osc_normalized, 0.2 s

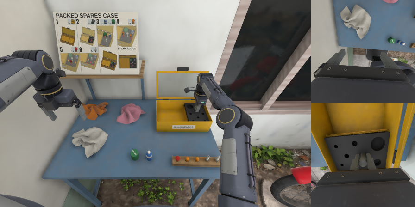R 683 -269 97, 0 0 -100, 100 0 0, 21. L 411 344 313, 0 0 -100, 1 -100 0, 110. Base. Head 0 41. Camera 58 0 696, 75 0 -66, 0 -100 0

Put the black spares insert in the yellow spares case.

[0.001, -0.001, -0.044, 0.000, 0.000, 0.000, 1.00, 0.000, 0.000, 0.000, 0.000, 0.000, 0.000, -1.00, 0.000, 0.000, 0.000, 0.000, 0.000]
